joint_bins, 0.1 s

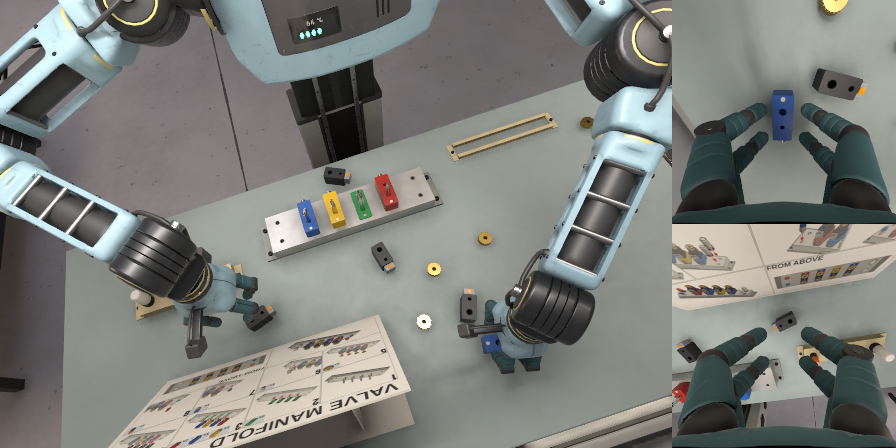R joints 41 77 -54 125 -106 85 -34, 374 -300 170, 0 0 -100, -18 -98 0, 35, tips 18 -25 131, 19 25 131, -19 25 131, -19 -25 131. L joints 73 18 -100 62 -98 69 -146, 539 103 58, -1 0 -100, -97 23 1, 34, tips 19 25 131, 19 -25 131, -19 -26 131, -19 26 131. Torso joints 848. Base. Camera 594 -106 763, -45 1 -89, 29 95 -14

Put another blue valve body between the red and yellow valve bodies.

128 128 128 128 128 128 128 79 128 128 128 128 128 128 128 128 128 128 128 128 128 128 128 128 128 128 128 78 128 128 128 128 128 128 128 128 128 128 128 128 128 128 128 128
